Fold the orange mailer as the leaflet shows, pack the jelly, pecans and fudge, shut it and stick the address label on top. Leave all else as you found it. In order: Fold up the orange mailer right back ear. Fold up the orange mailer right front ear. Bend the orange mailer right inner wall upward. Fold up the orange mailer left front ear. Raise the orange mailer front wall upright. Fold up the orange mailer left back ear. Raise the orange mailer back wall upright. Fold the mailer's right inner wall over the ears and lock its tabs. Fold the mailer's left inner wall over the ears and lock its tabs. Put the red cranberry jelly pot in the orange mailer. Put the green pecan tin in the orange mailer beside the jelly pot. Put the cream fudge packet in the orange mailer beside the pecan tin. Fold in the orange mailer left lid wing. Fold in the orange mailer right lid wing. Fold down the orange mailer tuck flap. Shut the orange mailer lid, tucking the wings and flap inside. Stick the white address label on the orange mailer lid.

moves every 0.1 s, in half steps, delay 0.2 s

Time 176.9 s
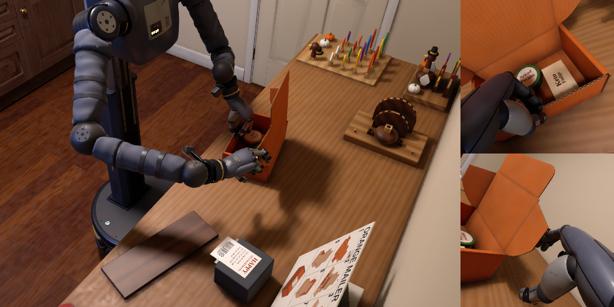C543 R528744498556577530568436537074t515502624i523590626m506591625r490540566l479539560e410716491 L516763556481597484406487532000t515462624i521450625m505449623r488449621l472450609e502742647

R481502549500522500500
R490500547500518500500i501502499
R497500547500510500500i501502499
R508500543500502500500
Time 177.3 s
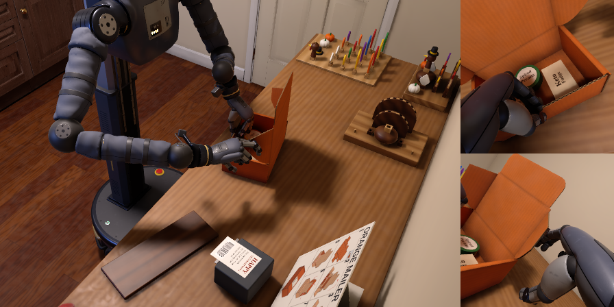C543 R522744508561577521573436524074t515502624i524591626m506591625r490540566l479539560e398713490 L516763556481597484406487532000t515461624i521450625m505449623r488449621l472450609e502742647

R518500543500496500500
R531500537498488501500
R540500529498482501500i502503500
R545502520500482500500
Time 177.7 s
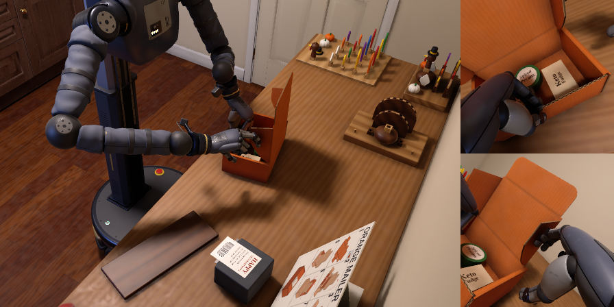C543 R523744518562577518574436521074t515502624i523590625m506591625r490540566l479539560e401706485 L516763556481597484406487532000t515461624i521450625m505449623r488449621l472450609e502742647

R546502511
R528500502500496500500
R497500500
R456498498i500501500 L498514501
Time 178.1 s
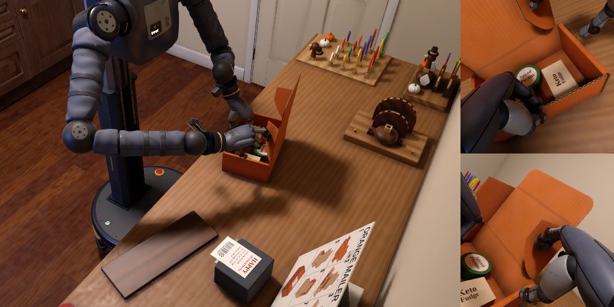C543 R531744523559577525571436529074t515502624i525592625m506591625r490540566l479539560e410713489 L516762556481597484406487532000t515461624i521450625m505449623r488449621l472450609e502742647

R421492496i499501500e423474489 L498508501
R426490496 L498506501
R465494498
R494500500i499499500
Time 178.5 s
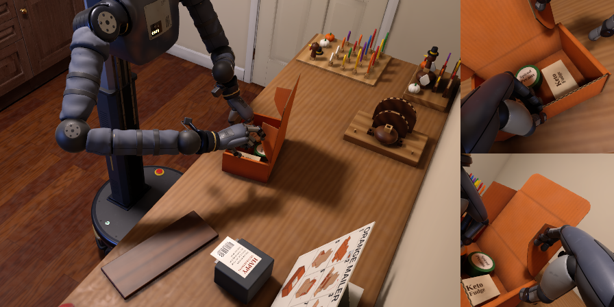C543 R523743523559577525571436530075t515502624i525593625m506591625r490540566l479539560e401711488 L516762556481597484406487532000t515461624i521450625m505449624r488449621l472450609e502742647

hold
hold
Ri500499500
hold
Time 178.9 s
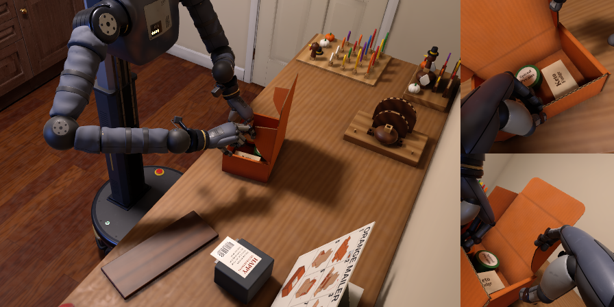C543 R518743523559577525571436530075t515502624i523592625m506591625r490540566l479539560e397710488 L516762556481597484406487532000t515461623i521450625m505449624r488449621l472450609e502742647

R502502499
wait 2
Li498519491m499505498r501506497
hold
R500498503 Lt504473487i499514493m500504498r501504498
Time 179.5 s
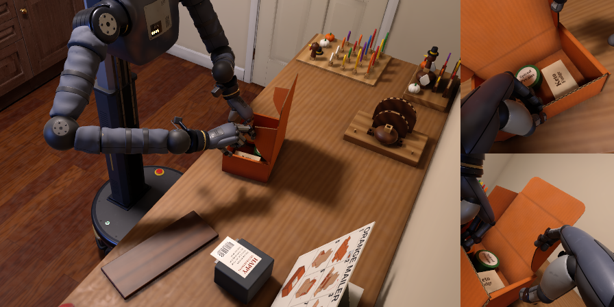C543 R518743522559577525571436530074t515502624i523592625m506591625r490540566l479539560e397710488 L516762556481597484406487532000t515461623i521450625m505449624r488449621l472450609e502742647

R495482512498494504500 L497508500501498502500t501490497i499505498m501502499r500501499l500501500
R489462525496490508500 L494506500501496502500t500501500i499499500m501499500r500499500l500499500
R490450529495492512500e519424463 Lt499502500i496498500m500498500r500497500l499498500
R494444531493492514500e524430469 L494504500t500503500i499497500m501497500r500497500l500497500
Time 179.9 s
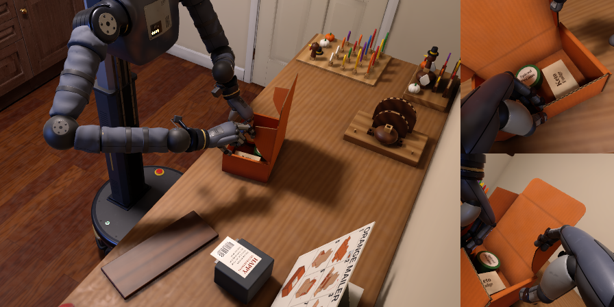C543 R517740524557578526571438533074t515502624i523592625m506591625r490540566l479539560e398703484 L516762556481597484406486531000t516462624i524449625m505448624r488448621l472450609e501743647

R499440533492494512500e521458482 L496500501500498500500t500503500i500496500m501496500r500496500l499497500
R511434535487498513500e535484492 L497486500t500511500i500484500m500490500r500491500l500481500
R527424535483504517500 L498468501t500518500i499479499m499479501r500480501l501479500
R538416533479512515500 L500464500496500495500t500520500i499479500m499482501r500476501l501475500
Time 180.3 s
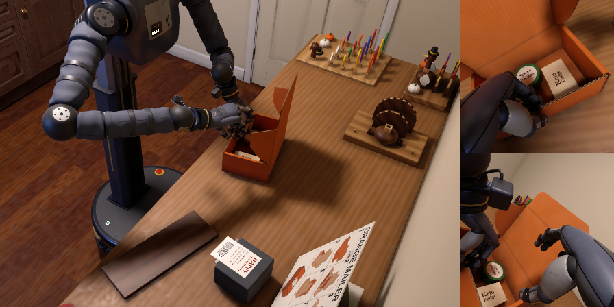C543 R516729530549584524574445539074t515502624i523592625m506591625r490540566l479539560e402694480 L516763556481597485406486530005t515465624i522446625m505445624r488445621l472447609e501743647

R544412534475520511500 L500472500494502487500i499485500m499483501l500486500
R544424528477522504500 L498478501495504481500l500491500
R543446516482520497500 L498480501495502481500l500496500
R540466511486518496500 L497482500493502482500
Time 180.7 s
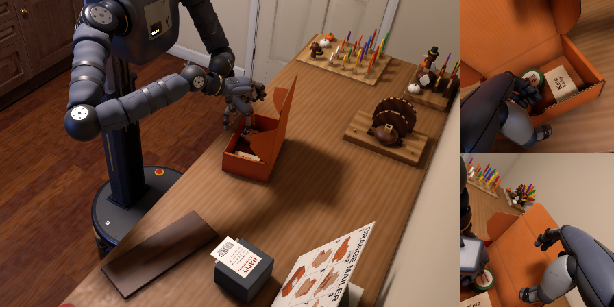C543 R523712537541591507582460541074t515502624i523591625m506591625r490540566l479539560e419693480 L515756556485597482405491531047t515485624i521423625m504424625r488421622l472420610e502742646

R539472506488516495500 L497484500494502484500m500499500
R554476502488516492500 L496480501493502480500r500499500e509496511
R578480497487518487500 L497472503490504472500e513494513
R581494494490516488500 L498466501487504469500e512496514
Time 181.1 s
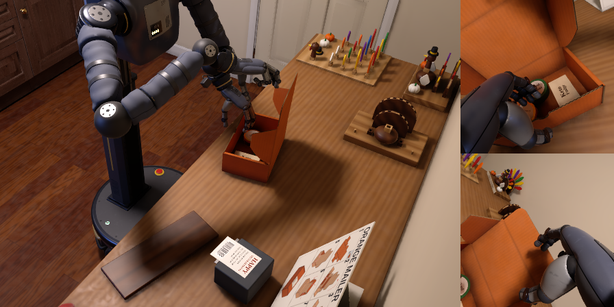C543 R533702539543590490586462533074t515502624i523592625m506591625r490540566l479539560e435692483 L515752556499598478406506533054t515488624i521419625m504419625r488419622l472416610e503742647

R565514493 L500466500487504469500
R533530493 L503468497489504468500
R505540496499500498500 L505470493489504468500
R493532501 L511476491489504468500
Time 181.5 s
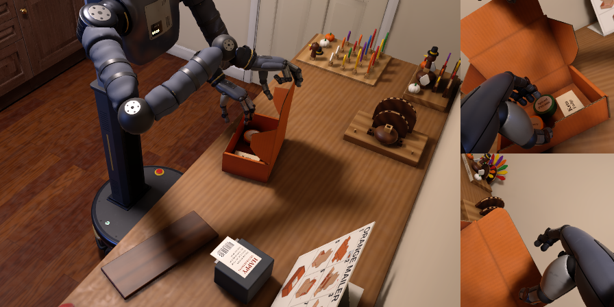C543 R549701538547586479587458527074t515502624i523592625m506591625r490540566l479539560e448693489 L516745556520593469411530534054t515488624i521419625m504419625r488418622l472416610e505741650

R494516502 L521482490487504466500
L525486489487504466500e521486516
L527490488489504468500
L528494487489504468500
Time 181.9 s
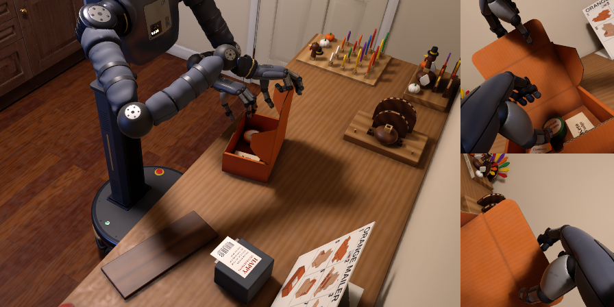C543 R549707538548585479587458527074t515502624i523592625m506591625r490540566l479539560e446697490 L520739554541582461423554532054t515488624i521419625m504419625r488418622l472416610e508740653

L527494485489504468500
L527494485487506466500
L528494487487506466500
L528494487489504468500e518488503
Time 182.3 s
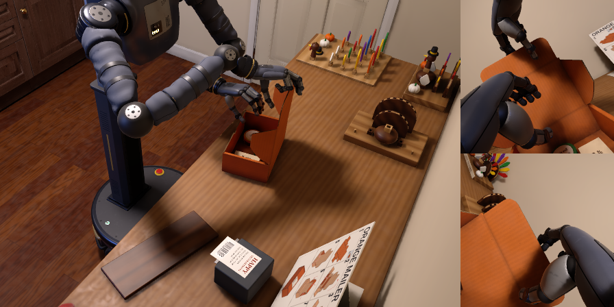C543 R549707538548585479587458527074t515502624i523592625m506591625r490540566l479539560e446697490 L526736550559566453440575529054t515488624i521419625m504419625r488418622l472416610e512737656

L530494486489504468500e519486497
L524498488488504471500e514490498
L515500493489504475500e510494497
L506500498493502482500
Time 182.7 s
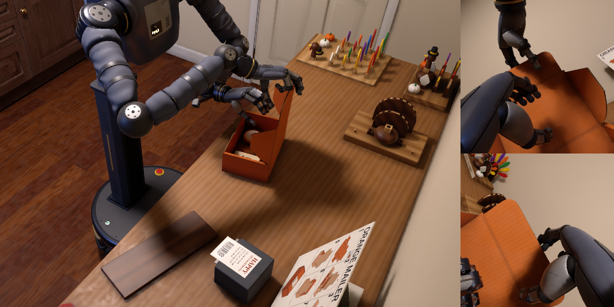C543 R549707538548585479587458527074t515502624i523592625m506591625r490540566l479539560e446697490 L533734547571544445462590523054t515488624i521419625m504419625r488418622l472416610e515734656

R498500501 L503498500
hold
L500500500500500500500
hold
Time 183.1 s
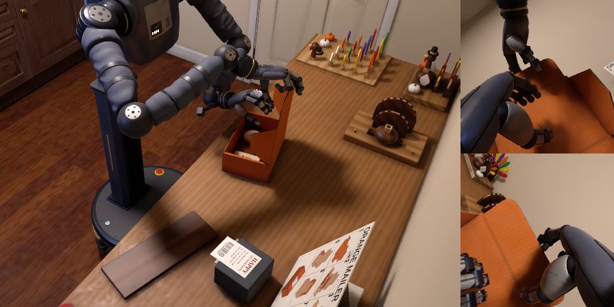C543 R549707538548585479587458527074t515502624i523592625m506591625r490540566l479539560e446697490 L536734546575531442475595519054t515488624i521419625m504419625r488418622l472416610e517734656

R497500500 L500500500
R490500503
R474500509
R449498517e474500488 L500498500
R433500523e467502486
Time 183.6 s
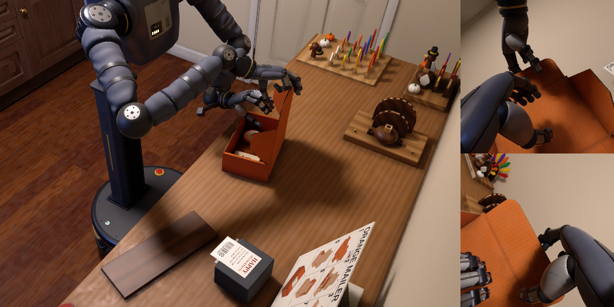C543 R548707538548585479587458527074t515502624i523592625m506591625r490540566l479539560e446697490 L536734546575531442475595519054t515488624i521419625m504419625r488418622l472416610e517734656

R426508523502500499500e461512488 L500500500
R434514521502500496500e461518491
R453516516502500496500
R465520511502500496500
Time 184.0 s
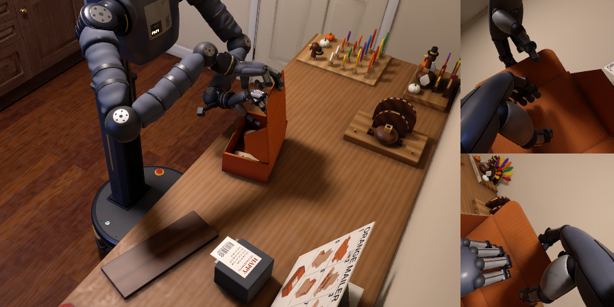C543 R533708543549585479586456527075t515502624i523592625m506591625r490540566l479539560e439699487 L536734546575531442475595519054t515488624i521419625m504419625r488418622l472416610e517733656

R471524512502500493500i501498501
R474528509502498493500i501496501 L503508500r499499500
R478532508502498493500i502494501 L509518498r499498500
R482536507502500493500i502492501 L513528497
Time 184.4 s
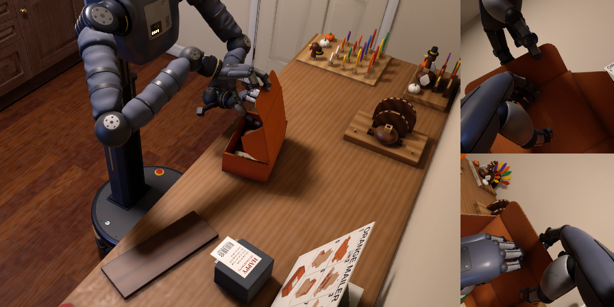C543 R525712545554582481584451525077t515502624i523596625m506591625r490540566l479539560e432704487 L535733546575531442476595519054t515488624i521419625m504419625r488420621l472416610e517734656

R487540506502500493500i502491501 L515536496r499497501
R491542505500498494500i501490501 L515538496
R493544504502498496500i501490501 L515536496r499496501
R496540501503500495500i501491501 L504528505
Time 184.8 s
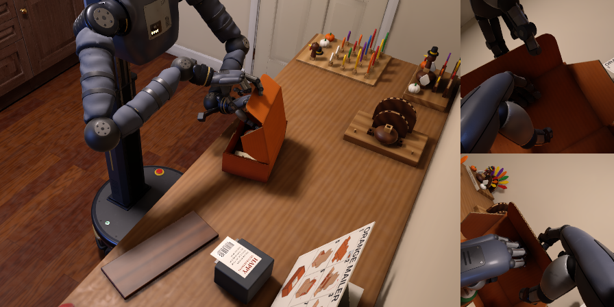C543 R521718547560578482580445525076t515502624i524595625m506591625r490540566l479539560e424710488 L537740545576530442476595518054t515488624i521419625m504419625r488419621l472416610e515735655

R500530500500500494500i501491501 L486514517
R503526497502500493500 L465504530e494504524
R503534497504500489500 L450500540r500501500e490506529
R507540496504502486500i499495501 L446500548r501502500e485508538
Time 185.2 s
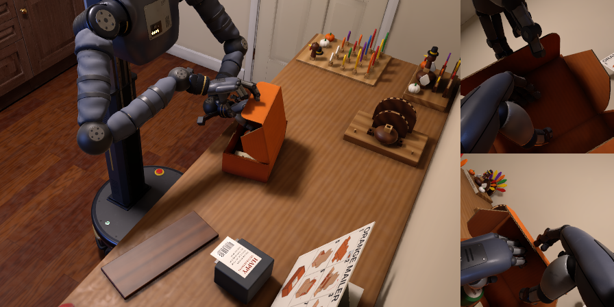C543 R521724548564575484576440524073t515502624i525590626m506591625r490540566l479539560e417715490 L535744548575531442475595519054t515488624i521419625m504419625r487416622l472416610e514736656

R512544495504502483500i499496501 L450498555e486506546
R515546496506500482500 L463496562502504506500e498494559
R519544495506500482500i499496500 L483494569508512519500
R502532496503498485500e466526528 L499492574512516527500
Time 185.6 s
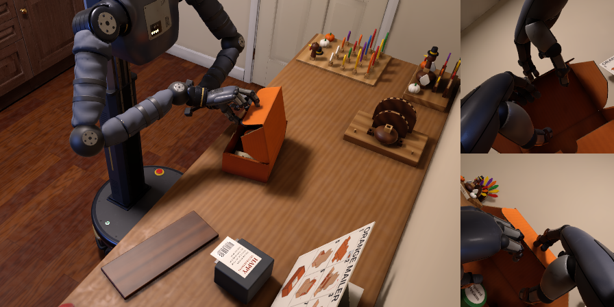C543 R522731547573567487568430521074t515502624i524590626m506591625r490540566l479539560e410722495 L524744559575532442475595519054t515488624i521419625m504419625r488418622l472416610e511737665

R469512503502494490500e452502509 L512490573513518528500
R444486489502488490500i500498500 L519488573512518529500
R432468466500480484500 L521486571512516529500
R443466457500478484500i500503499 L519486560511514525500
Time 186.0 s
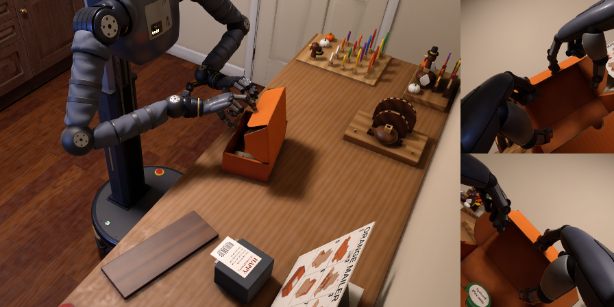C543 R519735548581559492559422521073t515502624i524587626m506593625r490540566l479539560e401727500 L523743575559551437460586532054t515488624i521419625m504419625r488418622l472416610e516728684

R468476462501484489500i500504499e438490516 L517490538509510516500
R489482465501490492500e464508525 L516494526505508512500
R499490462500492494500i500502500e483486496 L518496521505506512500
R498490463500492494500e503442451 L516494523506506510500
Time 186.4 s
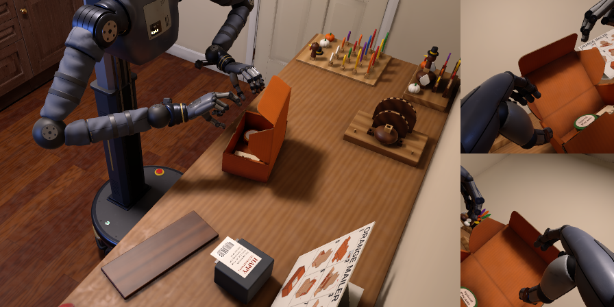C543 R509727540587550504547416528074t515502624i524590625m506592625r490540566l479539560e383721500 L526740587543564436450576542054t515488624i521419625m504419625r488418622l472416610e519712702

R494484465500490494500e516418432 L518492521505506509500
R502480459501488492500 L524490519506508513500
R515478453501486489500 L534484519507510515500
R523476452503484487500 L540484519507510518500
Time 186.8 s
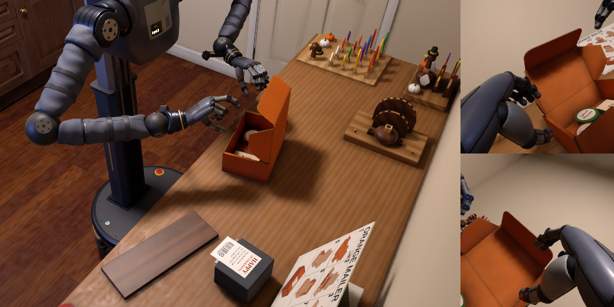C543 R508724532588546510541414531074t515502624i524591625m506592625r490540566l479539560e383711493 L530739592534570437445569547054t515488624i521419625m504419625r488418622l472416610e520702708

R526480463502486490500e544450466 L537486513507508518500
R529488478502488493500e557446465 L532486504506506513500
R532492486502490493500e565448469 L528490500505506509500
R535494489502490493500e572448474 L527490498505506509500
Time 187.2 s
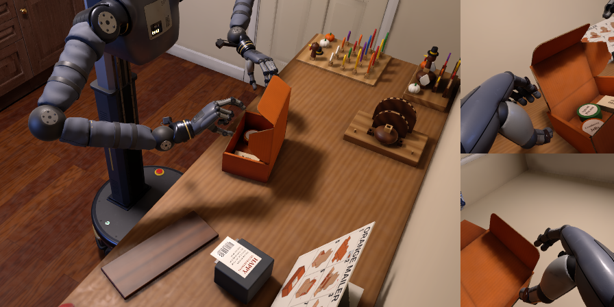C543 R514720523590538520530411534074t515502624i524591625m506592625r490540566l479539560e391698484 L538736595520577439441559555054t515488624i521419625m504419625r488418622l472416610e520691714

R536494490500490494500e576444478 L527490498505506512500
R536494490500492494500e581438484 L529490497505506512500
R535496489499492493500e592430491 L533490493506508513500
R535496492499490493500e608422501 L538488486507510515500
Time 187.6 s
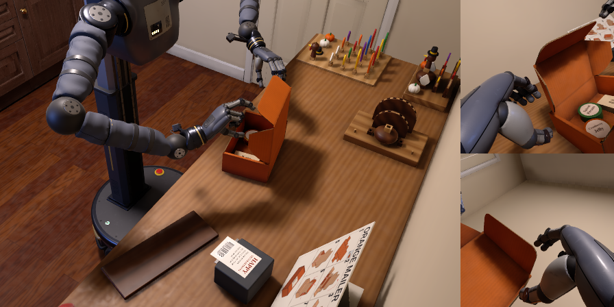C543 R521718521590533527523409535074t515502624i524591625m506592625r490540566l479539560e406687478 L543734595511580441439552559054t515488624i521419625m504419625r488418622l472416610e521686715

R536498493500488494500 L541488481509510516500
R528498490499492496500 L542488478507510518500
R512498493 L536490475507510518500
L534490472508510519500
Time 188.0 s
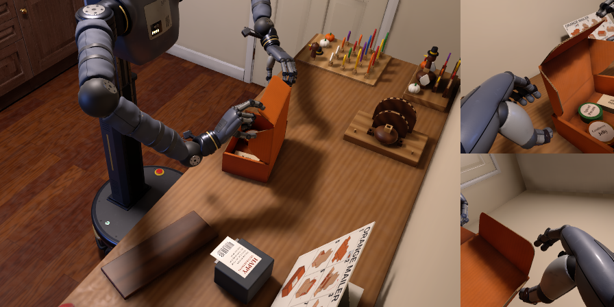C543 R529717519590528534515408536074t515502624i524591625m506592625r490540566l479539560e428672478 L552732591497584445438542567054t515488624i521419625m504419625r488418622l472416610e526680711

L532488470507510518500
Re529476510 L535488470507508515500e524448464
R500502500 L536490475506506510500e533394415
L528492487e525396424
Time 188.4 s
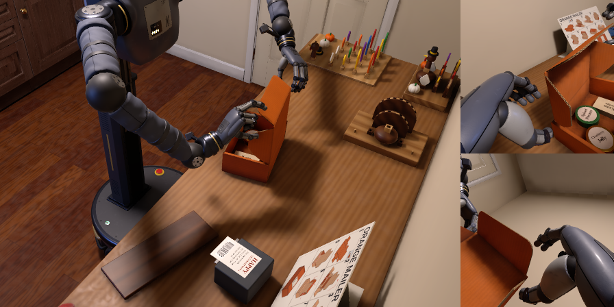C543 R529716518590527534514408536074t515502624i524591625m506592625r490540566l479539560e433668479 L559729585483585450439530573054t515488624i521419625m504419625r488418622l472416610e535667700

L527488498e509438458
L503498500e501488492
L496502501501500502500e500502500
hold
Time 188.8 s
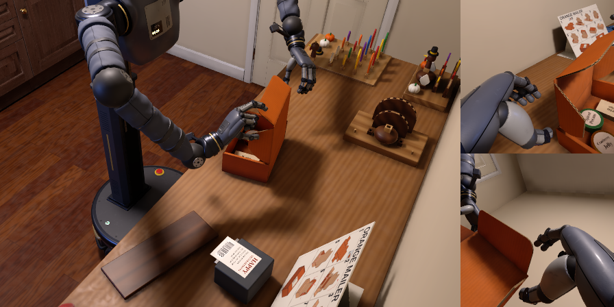C543 R530717518590527534514408536074t515502624i524591625m506592625r490540566l479539560e437665480 L563728583478585452439526575054t515488624i521419625m504419625r488418622l472416610e540652688

hold
L500500500
L496500495
L490498479
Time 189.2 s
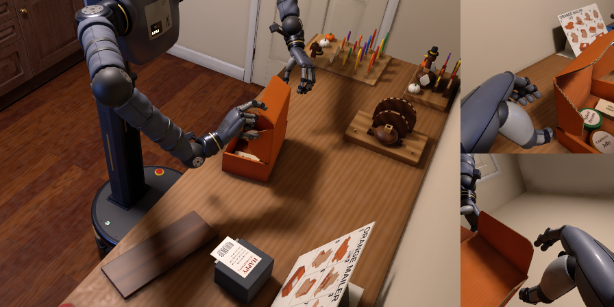C543 R530716519590528534514408537074t515502624i524591625m506592625r490540566l479539560e436665480 L563728583477585452439526575054t515488624i521419625m504419625r488418622l472416610e540652688

R500500503 L486500465501500502500
R504506507500502500500 L483500454
R504512515501502502500e499514498 L481500453
R501514520e489524493 L477506467
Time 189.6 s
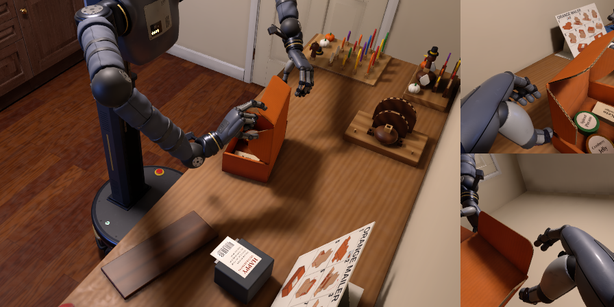C543 R530717519590527534514408537074t515502624i524591625m506592625r490540566l479539560e437665480 L561728578477585453439525575054t515488624i521419625m504419625r488418622l472416610e541655687

R497516521e486530496 L472510482e503528503
R491516521499498498500e490528498 L472510492497500497500e499554514
R487514516498496494500e493528498 L475508495496500493500e489570525
R485516510497492490500e492530499 L481508503495500488500t500500501
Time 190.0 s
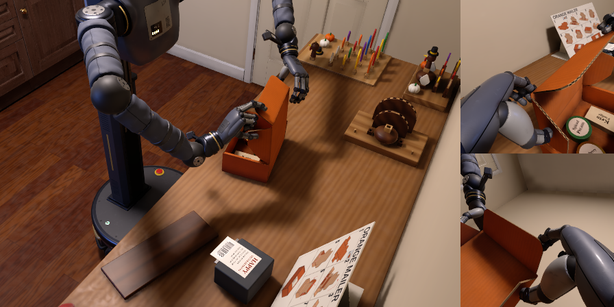C543 R530720523590528534515408536074t514502624i524591625m506592625r490540566l479539560e435670480 L555730571477585453440525576054t515488624i521419625m504419625r488418622l472416610e543663685

R482518507494488487500t501500500e496532501 L483504504494500484500
R480518507493486485500e497534503 L483506504494500484500
R478520505493486485500e494530502 L481506505493500482500t501500500
R473526505490482482500t502500500e505530506 L475512508492500475500
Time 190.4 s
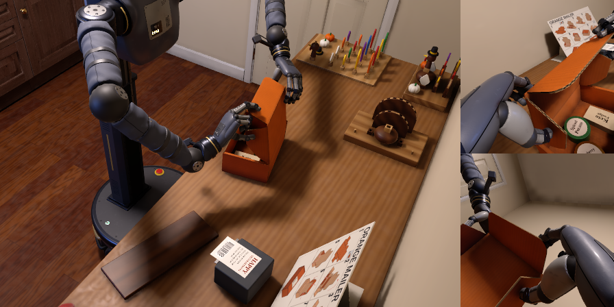C543 R526723525589522539505409540074t514502624i523592625m506592625r490540566l479539560e433676480 L551731571486586450442533575054t514488625i521419625m504419625r488418622l472416610e540677690

R470532507485478479500 L469514510490500469500t501499500
R472534508483476480500 L472514510488500471500
R478534508483476483500 L475516508490500472500
R484534506483478486500 L478516505492500475500
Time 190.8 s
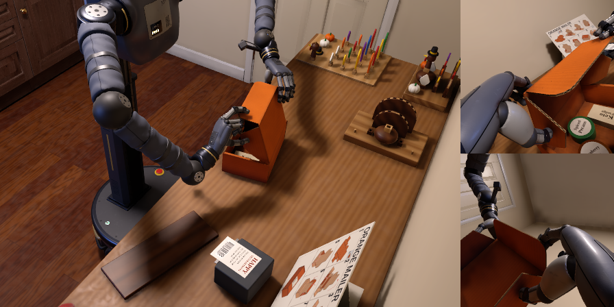C543 R520729527585513550485413548075t515502624i523592625m506592625r490540566l479539560e434683481 L546734573502583445451549572054t515488625i521419625m504419625r488418622l472416610e535689695

R488532502483480486500i501498501 L481514505492500478500
R491530502483480489500 L483514504492500481500i501500500
R494530502485486492500t500501501 L485514504494500484500
R491534502499500498500i501497500 L488512505496500485500t501499499
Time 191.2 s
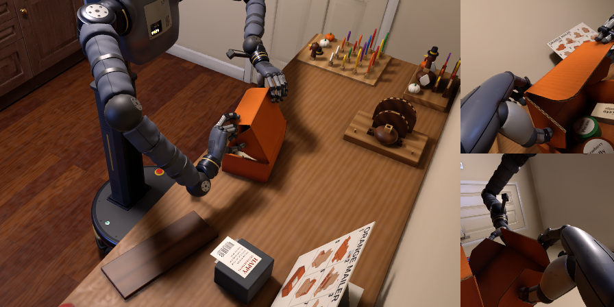C543 R516736528577511562467423555075t516502624i524593625m506592625r490540566l479539560e441687484 L543737574517578440460561568054t515488625i521419625m504419625r488418622l472416610e529700699

R490540501511510507500 L490510503496502485500
R490540501509512508500t500501500i500499500m500499500 L493510501497508481500i499501500
R492536499501512507500t500506500i499497501m500496500r500500499l500500499 L498510501499512480500t501500500
R498524501490510506500r500500497l500500498 L500508503501512483500
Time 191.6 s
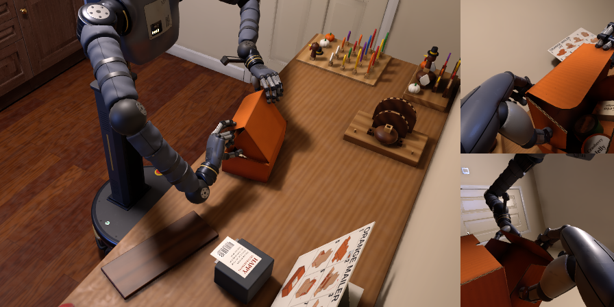C543 R514744529578511562468422554075t515503625i524593625m506592625r490540566l479539560e442692486 L540739575525573437469568567054t515487624i522418625m504419625r488418622l472416610e524706701

R502514506478506505500i500498500l501500497 L498506501502510490500
R503510510474506506500t502502500i500498500m500494500r500500497 L501504502502508493500t499500500
R503510510472506508500t502501500i500498500m500494500r500501498l500501498 L501504502502508490500
R503510510471506506500t503501500i500497500m500493500r500501498l500501498 L500504503504508489500
